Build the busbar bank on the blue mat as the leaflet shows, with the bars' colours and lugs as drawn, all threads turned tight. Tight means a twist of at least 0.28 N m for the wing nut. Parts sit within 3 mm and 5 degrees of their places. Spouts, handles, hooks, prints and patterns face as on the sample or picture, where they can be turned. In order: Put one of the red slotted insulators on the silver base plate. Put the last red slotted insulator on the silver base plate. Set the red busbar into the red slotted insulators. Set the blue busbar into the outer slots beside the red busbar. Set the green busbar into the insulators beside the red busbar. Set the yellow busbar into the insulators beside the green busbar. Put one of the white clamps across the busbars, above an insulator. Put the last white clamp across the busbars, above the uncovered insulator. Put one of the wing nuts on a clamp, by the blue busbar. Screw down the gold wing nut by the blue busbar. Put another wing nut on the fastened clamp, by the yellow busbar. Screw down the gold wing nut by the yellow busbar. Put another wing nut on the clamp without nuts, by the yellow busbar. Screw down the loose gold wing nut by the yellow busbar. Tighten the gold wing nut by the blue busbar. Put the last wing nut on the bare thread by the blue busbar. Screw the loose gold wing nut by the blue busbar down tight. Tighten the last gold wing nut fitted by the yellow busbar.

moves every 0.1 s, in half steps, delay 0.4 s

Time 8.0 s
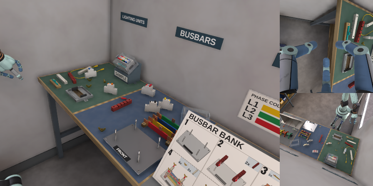C530 R337626496512584553592470526049t500467647i528516647m472516647e328534387

B558508516
B562508517
B565509517
B566509518
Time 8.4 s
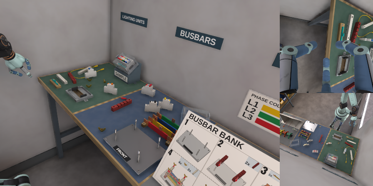C530 R346626506511584554591470528049t500467647i528516647m472516647e340534397

B566509518
B565509517
B562509517
R500500500 B558508516
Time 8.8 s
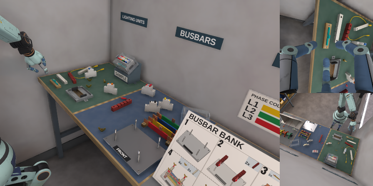C530 R362627524508584554590470533049t500467647i528516647m472516647e361534415

B554507514
B548507513
B540506511
B531504508
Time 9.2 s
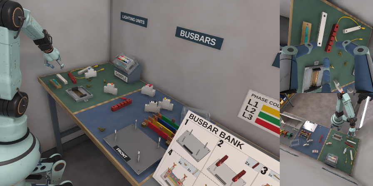C530 R377627545505584554588471538049t500467647i528516647m472516647e382534435

B522503506
B513502504
hold
hold
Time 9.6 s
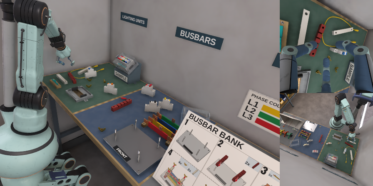C530 R388627561502584554586471542049t500467647i528516647m472516647e397534451

hold
hold
hold
hold
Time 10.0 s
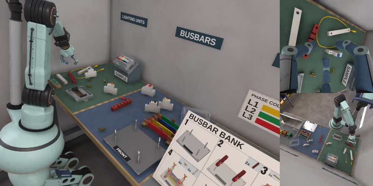C530 R391627566502584554586471543049t500467647i528516647m472516647e401534456

hold
R500506503490500500500
R502514507480500499500
R501522511472500500500
